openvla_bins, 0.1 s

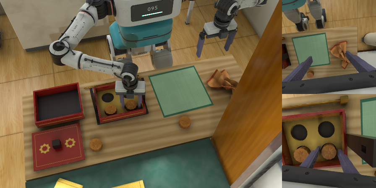R -47 51 1394, 0 55 84, 100 1 0, 68. L 327 -197 1327, 0 55 84, 96 -23 16, 128. Base. Camera 1227, 1 -55 -84

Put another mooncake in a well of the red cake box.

128 123 121 128 128 128 135 128 128 128 128 128 128 255 128 128 128
